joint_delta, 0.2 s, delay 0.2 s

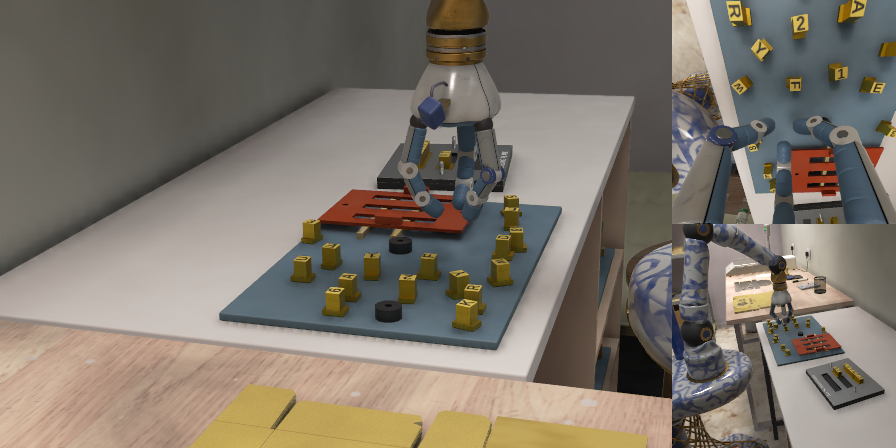R joints -41 10 -18 116 3 54 53, 402 153 77, 1 -1 -100, 85 -53 1, 25, tips 0 -20 147, 18 10 146, -17 10 146. Torso joints 462. Base. Camera 165 1185 395, 32 -90 -31, -94 -33 -3

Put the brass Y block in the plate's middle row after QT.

R476525584467497505266499i500500500m500500500 B500500500
